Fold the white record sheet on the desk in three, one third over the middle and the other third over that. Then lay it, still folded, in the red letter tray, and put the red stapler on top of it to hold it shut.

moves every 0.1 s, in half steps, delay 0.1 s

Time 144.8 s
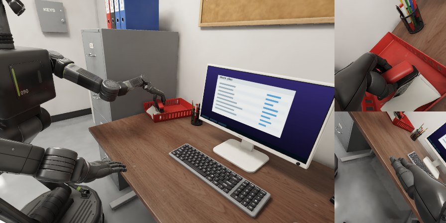C523 R446619359502600505539495592029t556604575i527643597m504653602r482645597l460623585e376533310 L489619555510599503403511478017t516470624i521437625m504440625r488441621l473433609e421572484

L485506491508502501500e484530487
L487508492508500501500e482530489
L491512492508498501500e484526487
L493508495508496501500e484524489
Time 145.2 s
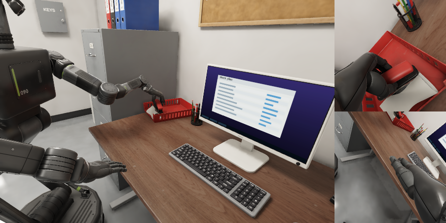C523 R446619359502600505539495592029t556604575i527643597m504653602r482645597l460623585e376533310 L487620554509599508403511479017t516470624i521437625m504440625r488441621l473433609e419577482

L492506497
hold
hold
L498498500
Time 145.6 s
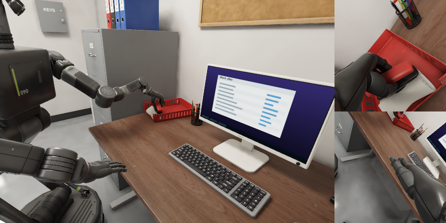C523 R446619359502600505539495592029t556604575i527643597m504653602r482645597l460623585e376533310 L486622553508599511403511478017t515470624i521437625m504440625r488441621l473433609e416580480

hold
hold
hold
L498500500
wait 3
L496500497504502503500
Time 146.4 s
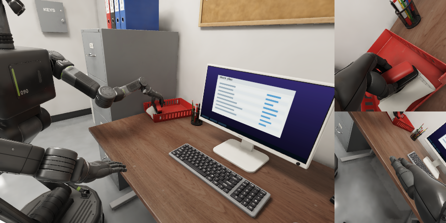C523 R446619359502600505539495592029t556604575i527643597m504653602r482645597l460623585e376533310 L486622553508599511403511478017t515470624i521437625m504440625r488441621l473433609e416580480

L495504493508504503500e489518496
L495506491509506504500
L493506493510506502500e480528496
L493504495510506502500e480526498
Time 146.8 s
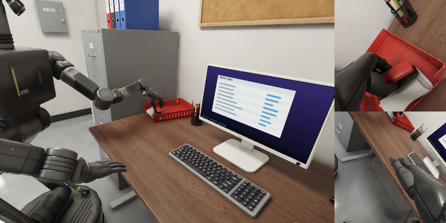C523 R446619359502600505539495592029t556604575i527643597m504653602r482645597l460623585e376533310 L485624551507598517402510482017t516470624i521437625m504440625r488441621l473433609e414584479

L491508494508506501500e480528500
L495504495
hold
hold
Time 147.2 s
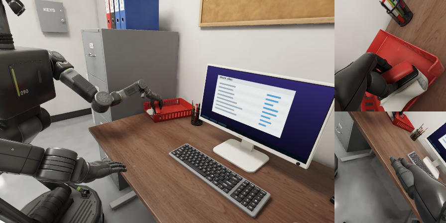C523 R446619359502600505539495592029t556604575i527643597m504653602r482645597l460623585e376533310 L484625550506598520402509485017t516470624i521437625m504440625r488441621l473433609e411588479

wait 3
L498496502
hold
hold
L505494505500498500500
L513494508498496500500e501502518
L516492511496496499500e502502525
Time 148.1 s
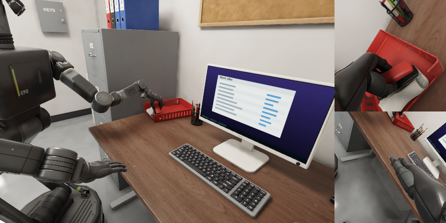C523 R446619359502600505539495592029t556604575i527643597m504653602r482645597l460623585e376533310 L485625551506598520402509484017t516470624i521437625m504440625r488441621l473433609e411587480

L514492513494496499500e501502527
L512484512491496496500e506496525
L510478512489496496500e505496527
L506474511487496496500e508494526
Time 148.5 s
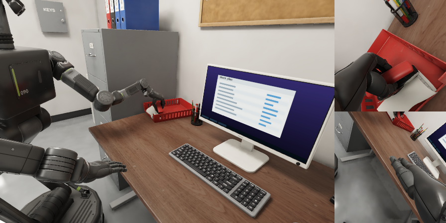C523 R446619359502600505539495592029t556604575i527643597m504653602r482645597l460623585e376533310 L488623553507599515402510481017t516470624i521437625m504440625r488441621l473433609e412587486

L506474511487496496500e508492526
L502472511489494496500
L499472508489494496500
L495470505492494497500
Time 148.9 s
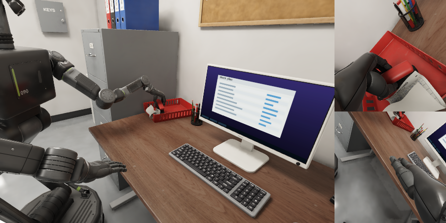C523 R446619359502600505539495592029t556604575i527643597m504653602r482645597l460623585e376533310 L489619555509599507403510477017t516470624i521437625m504440625r488441621l473433609e414585489

L493472503494496497500
L494480501
L496490501498498500500
L498496500
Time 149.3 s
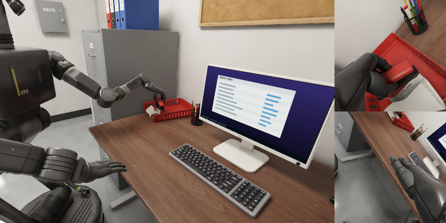C523 R446619359502600505539495592029t556604575i527643597m504653602r482645597l460623585e376533310 L489615555510599504404511474017t516470624i521437625m504440625r488441621l473433609e414584489

hold
hold
hold
hold
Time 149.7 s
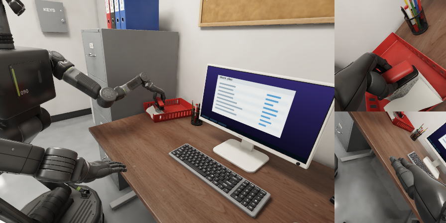C523 R446619359502600505539495592029t556604575i527643597m504653602r482645597l460623585e376533310 L489615555510599504404511474017t516470624i521437625m504440625r488441621l473433609e415584489

hold
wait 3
L475498492500496500500
L450498483500492500500e475532469
L431502476500490500500e455552468
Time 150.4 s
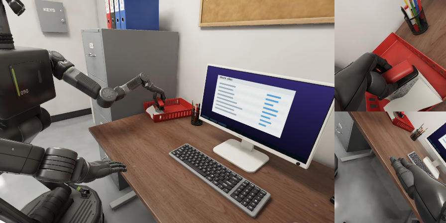C523 R447619359502600505539495592029t556604575i527643597m504653602r482645597l460623585e376533310 L486615554510599504405511472017t516470624i521437625m504440625r488441621l473433609e412587486

L433504476500490500500e445560480
L454518484e448554497
L479534494e457544513
L500542502e466534522
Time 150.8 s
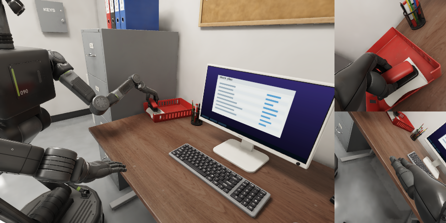C523 R446619359502600505539495592029t556604575i527643597m504653602r482645597l460623585e376534310 L475618550510599505406511467017t516470624i521437625m504440625r488441621l473433609e402598485

L509540506t500481494l501503499e471526527
L513534506e484514523
L517526509
L521518510500498498500
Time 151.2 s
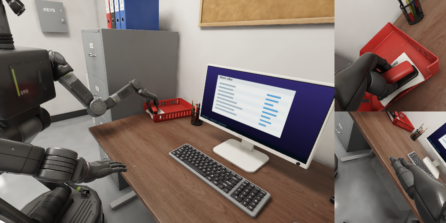C523 R447619359502600505539495592029t556604575i527643597m504653602r482645597l460623585e376533310 L477626551509599504406510467017t516470624i521437625m504440625r488442621l473434609e399601489

L524510512
L527504511
L528498513500498500500
L528498513
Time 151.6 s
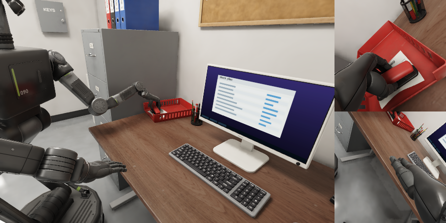C523 R446619359502600505539495592029t556604575i527643597m504653602r482645597l460623585e376533310 L483629553510599505407511466017t516470624i521437625m504441625r488442621l473434609e401599492

L527498511
L517498507
hold
hold
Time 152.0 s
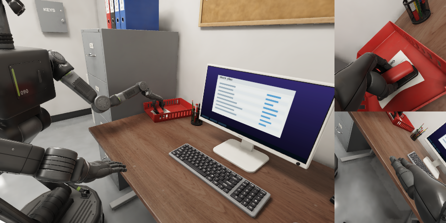C523 R447619359502600505539495592029t556604575i527643597m504653602r482645597l460623585e376533310 L487629555509599505407511465017t516470624i521437625m504441625r488442621l473434609e404597495

hold
hold
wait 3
L498500500
L498504500
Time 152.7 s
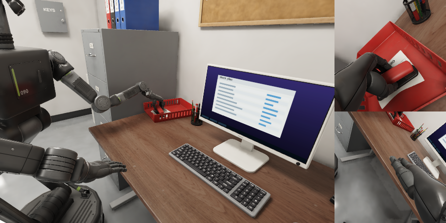C523 R446619359502600505539495592029t556604575i527643597m504653602r482645597l460623585e376533310 L487629555510599505407511465017t516470624i521437625m504441625r488442621l473434609e403597495

L498506500
L498504500
hold
L498500500
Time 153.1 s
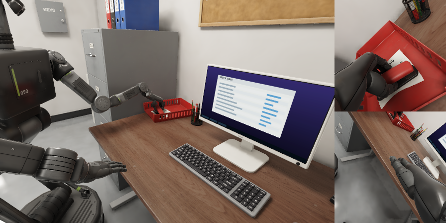C523 R446619359502600505539495592029t556604575i527643597m504653602r482645597l460623585e376533310 L487630555510599505407511466017t516470624i521437625m504441625r488442621l473434609e403597495

Lt502476492i499514496m500507497r500502499l499500500
hold
hold
hold
hold
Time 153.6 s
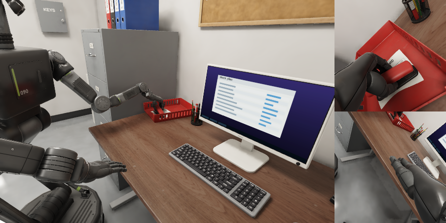C523 R446619359502600505539495592029t556604575i527643597m504653602r482645597l460623585e376533310 L487630555510599505407511466016t516470623i521436626m504441625r487441621l472434609e403597495

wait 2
L496482501
L492468499
L490456498
L491456496
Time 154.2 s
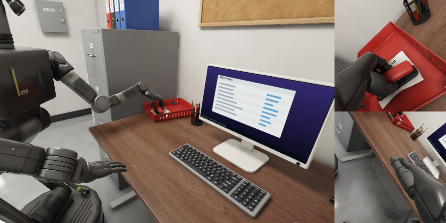C523 R447619359502600505539495592029t556604575i527643597m504653602r482645597l460623585e376533310 L486626554510599505407511466016t517470623i521436626m504441625r487441621l472434609e403597494

L492448499
L498442500
L517446509500498500500
L540460517
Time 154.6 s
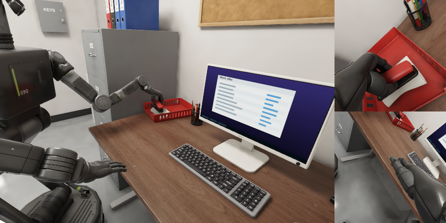C523 R446619359502600505539495592029t556604575i527643597m504653602r482645597l460623585e376533310 L486616555510599505407511465016t517470623i521436626m504441625r487441621l472434609e406594494

L566478528500496500500
L577492534
L576500532500496500500
L563500525
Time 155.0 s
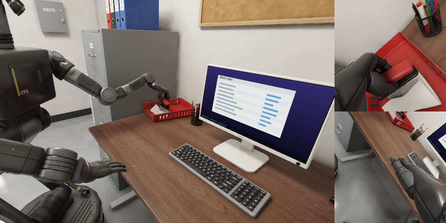C523 R447619359502600505539495592029t556604575i527643597m504653602r482645597l460623585e376533310 L501615560509599505408510463016t517470623i521436626m504441625r487441621l472434609e414584504

L536498515500498498500
hold
hold
hold
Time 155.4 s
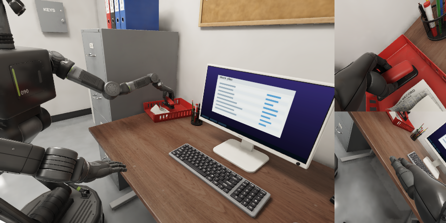C523 R446619359502600505539495592029t556604575i527643597m504653602r482645597l460623585e376533310 L505615562509599505408511462016t517470623i521436626m504441625r487441621l472434609e416579507

hold
hold
L470494488e491522472
L440492473500502500500e477546449
L414492460e463564434
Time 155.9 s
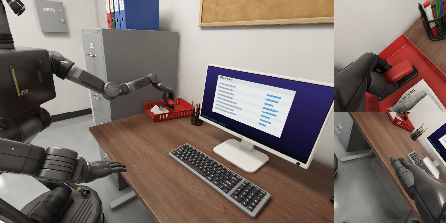C523 R447619359502600505539495592029t556604575i527643597m504653602r482645597l460623585e376533310 L504615562510599505408511462016t517470623i521436626m504441625r487441621l472434609e415581506

L404490457500504500500e456562437
L398490455e446566450
L402492458e431570478
L417504465500502500500e422568502
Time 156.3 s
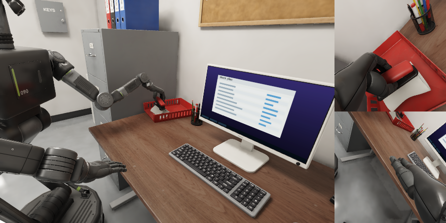C523 R446619359502600505539495592029t556604575i527643597m504653602r482645597l460623585e376533310 L484613553510599505407511464016t517470623i521436626m504441625r487441621l472434609e403597492

L436518472498504500500e424558519
L464532485e439542526
L489542496e454528530
L506542503500500502500e467516535
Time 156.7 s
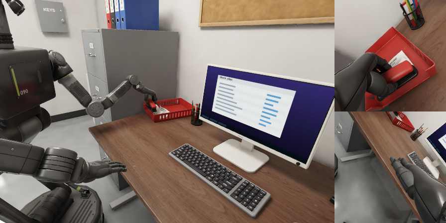C523 R446619359502600505539495592029t556604575i527643597m504653602r482645597l460623585e376533310 L473618548511599505407512466016t517470623i521436626m504441625r487441621l472434609e390607496

L511536504e475510536
L509528506e483508529
L505526505e484506522
L502522502e485506516
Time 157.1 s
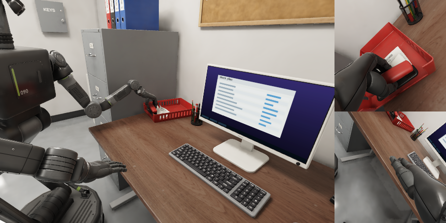C523 R447619359502600505539495592029t556604575i527643597m504653602r482645597l460623585e376534310 L475626549509599505407510465016t517470623i521436626m504441625r487441621l472434609e386608502

L500518500e485504514
L498512500e488504508
L498502500e495502505
L494496497e493504505
